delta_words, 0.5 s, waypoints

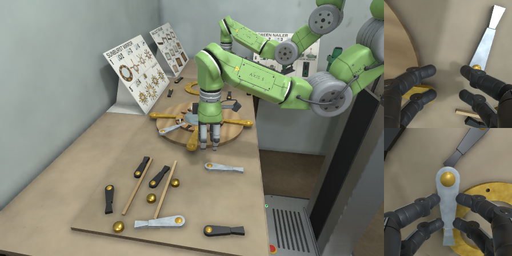R 167 417 1188, 1 100 0, -85 1 -53, 19, tips 18 -17 146, 18 18 145, -18 14 145, -18 -14 145. L 49 420 604, -1 100 1, 4 1 -100, 30, tips 19 23 147, 18 -23 147, -18 -23 146, -18 24 146. Base. Camera 1304, 0 52 85, 100 0 0

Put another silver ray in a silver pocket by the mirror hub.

R left 70 near 80 tipnear 1 ccw 59 close 14t500515493i500477490m500480490r500520491 L right 46 down 28 near 58 cw 13 open 1t500501500i500500500m500499500r500500500 B500500500
